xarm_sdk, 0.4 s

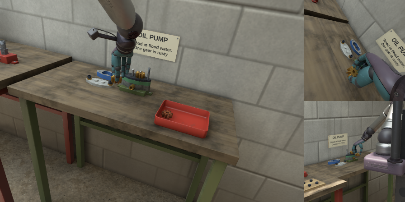R 468 -303 98, 0 0 -100, 91 40 0, 26, tips 15 26 124, 21 67 125, 4 67 125, -12 60 121, -27 62 109. Base. Camera -213 -498 389, 88 6 -47, 14 -98 14
arm.set_servo_cartesian([467.5, -302.6, 97.8, -179.9, 0.1, 113.8])
arm.set_gripper_position(226)
arm.move_thumb(15.3, 26.4, 124.1)
arm.move_index(20.7, 66.7, 125.4)
arm.move_middle(3.6, 67.1, 125.2)
arm.move_ring(-12.3, 60.3, 121.4)
arm.move_little(-27.5, 62.4, 108.9)
base.move(0.0, 0.0, 0.0)

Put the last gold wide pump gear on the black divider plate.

arm.set_servo_cartesian([530.5, -324.0, 159.2, -179.9, -0.1, 113.8])
arm.set_gripper_position(93)
arm.move_thumb(17.1, 46.4, 118.0)
arm.move_index(20.5, 53.6, 121.6)
arm.move_middle(3.8, 59.3, 122.4)
arm.move_ring(-12.3, 60.2, 121.4)
arm.move_little(-27.4, 62.4, 108.9)
base.move(0.0, -0.1, 0.0)
